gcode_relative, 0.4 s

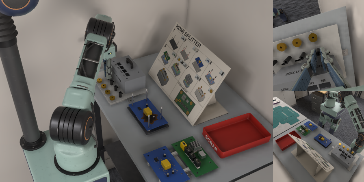R 370 564 891, 1 1 -100, 1 100 1, 13. Base. Camera -137 -770 1970, 34 69 -64, 89 -45 0

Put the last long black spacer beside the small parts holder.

G91 G1 X0.4 Y0.1 Z-0.7 A0.1 B-0.2 C0.0 S27.2
